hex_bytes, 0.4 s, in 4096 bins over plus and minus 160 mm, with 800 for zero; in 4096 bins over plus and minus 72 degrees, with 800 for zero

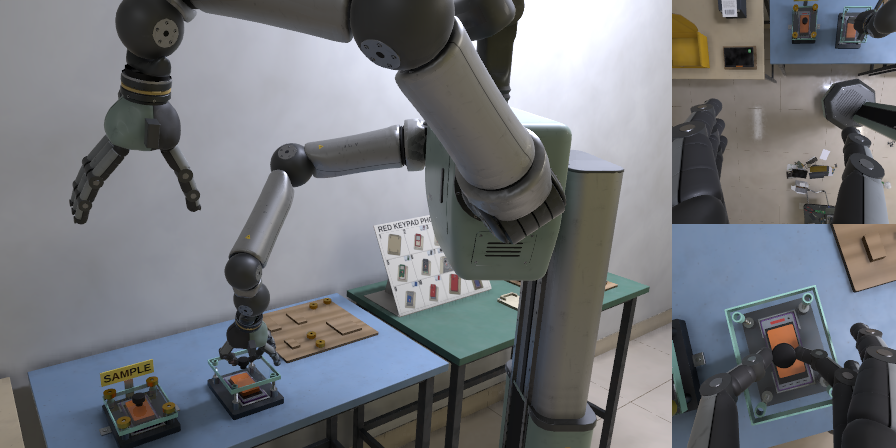R -211 710 1217, -17 88 44, 93 0 36, 21, tips 0 -20 144, 23 78 145, 0 18 146, -23 78 145. L -264 202 750, -20 97 17, 86 9 50, 126, tips 0 76 145, 23 -74 147, 0 -74 147, -23 -74 147. Base. Camera 1588, 0 29 96, 100 -1 0

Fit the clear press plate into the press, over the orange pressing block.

7D580B84F7FC7EA7F6F3F800800800800800800800800800800800800800800800800800800000800800800800800800800800800800800800800800800
